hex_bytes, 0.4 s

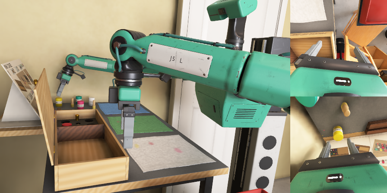R -488 272 1299, -35 93 -13, 36 0 -93, 56. L -34 200 527, 0 100 0, 14 0 -99, 110. Base. Camera 351, 1 20 98, 100 -6 0

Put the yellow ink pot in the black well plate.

8758099577F77F48217D7800800800800800800000800800800
